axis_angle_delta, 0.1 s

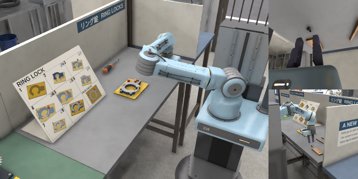R -149 -395 895, -28 4 -96, -12 -99 0, 23. Camera 1214 113 1679, -73 -40 -55, -48 88 0

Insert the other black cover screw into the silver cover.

position: 0.1 -0.1 -0.1; rotation: -0.68 0.32 0.66 0.4
